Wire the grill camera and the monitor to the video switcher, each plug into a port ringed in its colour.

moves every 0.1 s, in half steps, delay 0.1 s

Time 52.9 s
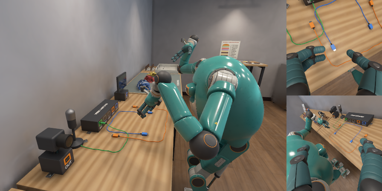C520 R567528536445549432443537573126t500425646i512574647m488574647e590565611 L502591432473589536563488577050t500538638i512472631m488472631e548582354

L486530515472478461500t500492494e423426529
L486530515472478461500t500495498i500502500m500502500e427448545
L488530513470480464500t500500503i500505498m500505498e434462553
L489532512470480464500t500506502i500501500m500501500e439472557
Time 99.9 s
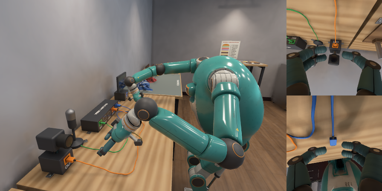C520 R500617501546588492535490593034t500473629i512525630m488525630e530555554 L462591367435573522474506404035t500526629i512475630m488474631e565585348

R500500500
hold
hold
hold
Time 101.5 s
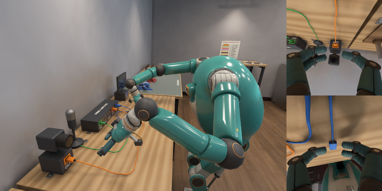C520 R501622501546589492536490593034t500473629i512525630m488525630e530558554 L462591367435573522474506404035t500526629i512475630m488474631e565585348

R504518499
R502512499
R502508499
Rt500502500i500499500m500498500
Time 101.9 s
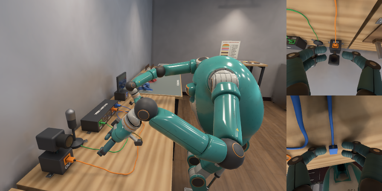C520 R502625501546589492537489592034t500473629i512525630m488525630e531560554 L462591367435573522474506404035t500526629i512475630m488474631e565585348

Rt500505500i500496501m500495500
hold
Rm500495500
Rt500503500i500496501m500495500
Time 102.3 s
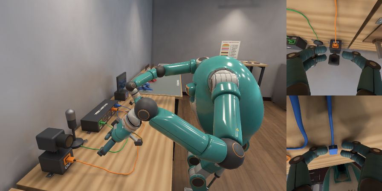C520 R502625501545589492537489592028t500477629i512524629m488521630e531560554 L462591367435573522474506404035t500526629i512475630m488474631e565585348

Ri500496501m500495500
Rt500503500m500495500
Rt500503500i500496501m500495500
Rt500503500m500495500
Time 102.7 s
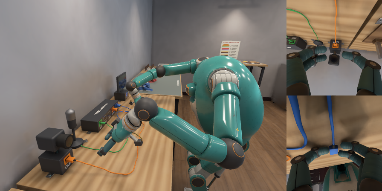C520 R502626501545589492537489592020t500480629i512521629m488515630e531560554 L462591367435573522474506404035t500526629i512475630m488474631e565585348

Rt500498500i500496501m500501500
Ri500496501m500501500
Ri500496501
Ri500496501
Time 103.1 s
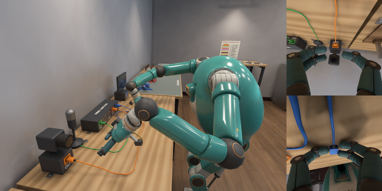C520 R502625501545589492537489592020t500479630i512518629m488515631e531560554 L462591367435573522474506404035t500526629i512475630m488474631e565585348

hold
Ri500496501
hold
Rt500508497i500497500m500495498
Rt500517491i500491496m500487493
Rt500517491i500490495m500486493
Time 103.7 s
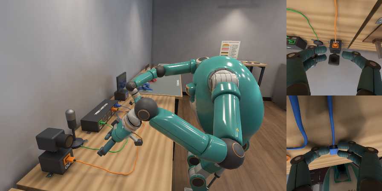C520 R502626501545589492537489592015t500482629i512514629m488514630e531560554 L462591367435573522474506404035t500526629i512475630m488474631e565585348

Ri500491496m500485492
Rt500516491i500492497m500484492
Rt500517490m500483492
Rt500518489i500491496m500482491
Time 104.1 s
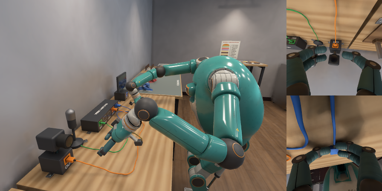C520 R502625501546589492537490592012t500484629i512510628m488515631e531560554 L462591367435573522474506404035t500526629i512475630m488474631e565585348

hold
Rt500519487i500489494m500480490
hold
R501498502
R501488502t500521486i500488494m500479489
R501474502500506500500t500521485i500487493m500478488
R499462504500514500500t500520486i500488493m500479488
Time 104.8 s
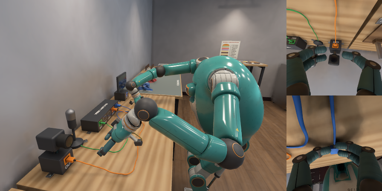C520 R502623501545589491539489591011t500484630i512510629m488515632e531558555 L462591367435573522474506404035t500526629i512475630m488474631e565585348

R498458507500526500500t500519487i500489493m500480489
R498458511500536500500
R500460517499546498500
R499464522499552498500e524476562
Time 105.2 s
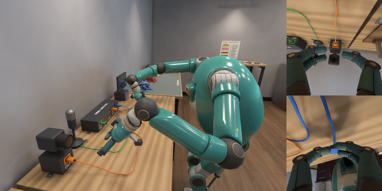C520 R502615503542589481557490581011t500484630i512510629m488515632e532555561 L462591367435573522474506404035t500526629i512475630m488474631e565585348

R498468526500554500500
R499472528500556500500
R500480532499558498500
R499484534501556497500
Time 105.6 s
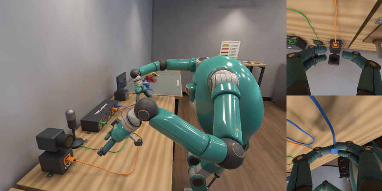C520 R502608508531589465586490550011t500484630i512510629m488515632e539550576 L462591367435573522474506404035t500526629i512475630m488474631e565585348

R498484537502556499500
R499486539500556500500
R500492542500556500500
R501494544500556500500
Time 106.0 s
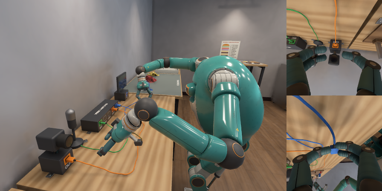C520 R501605516513589455599490509011t500484630i512510629m488515632e548547589 L462591367435573522474506404035t500526629i512475630m488474631e565585348

R499496545500556500500
R499498547501556497500
R498500549501556497500
R497502552500556500500
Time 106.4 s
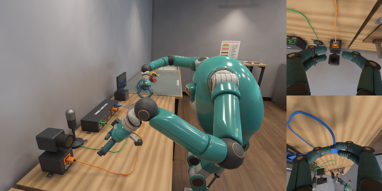C520 R500604527494589454594489467011t500484630i512510629m488515632e560543599 L462591367435573522474506404035t500526629i512475630m488474631e565585348

R495504553500556500500e545476527
R494506555502556499500
R492508558502556499500
R491510558502556499500
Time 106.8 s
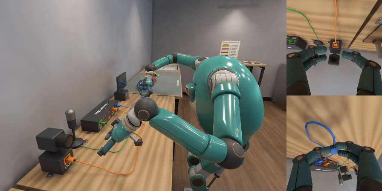C520 R499605539475589461571490431011t500484630i512510629m488515632e570538605 L462591367435573522474506404035t500526629i512475630m488474631e565585348

R487512562502556499500
R486516562500556500500
R482520565500556500500
R477522567502556499500
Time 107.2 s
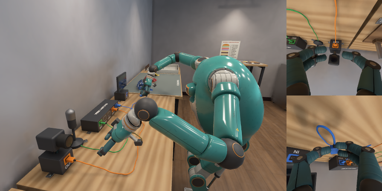C520 R495608553461589475536490407011t500484630i512510629m488515632e577537608 L462591367435573522474506404035t500526629i512475630m488474631e565585348

R467528569502558499500e493506498
R457534570502556499500e481512494
R449534560500544500500e471520489
R447534548500530500500
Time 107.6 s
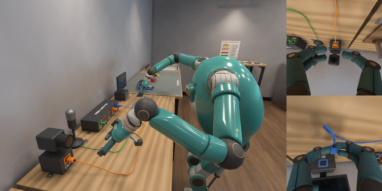C520 R487614569455589494495490401011t500484630i512510629m488515632e576539608 L462591367436573522474506404035t500526629i512475630m488474631e565585348

R454528531500514500500
R464522517500504500500
R479512507
R492504503
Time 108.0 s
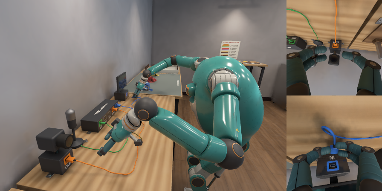C520 R478620575455589497485490402011t500484630i512510629m488515632e569544605 L462591367435573522474506404035t500526629i512475630m488474631e565585348

hold
hold
hold
R491488505
R485476512499500503500
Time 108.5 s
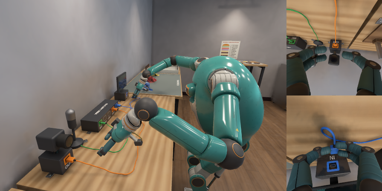C520 R477619575455589498485490402011t500484630i512510629m488515632e568544605 L462591367435573522474506404035t500526629i512475630m488474631e565585348

R481474511499498503500
R481480511499498503500
R481488507497498503500
R483492506
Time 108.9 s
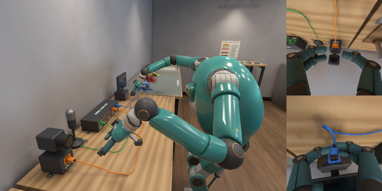C520 R473615578453588496487488402011t500484630i512510629m488515632e568543605 L462591367435573522474506404035t500526629i512475630m488474631e565585348

R485496505499500503500
R488498502501500502500
R491502503
R489500504
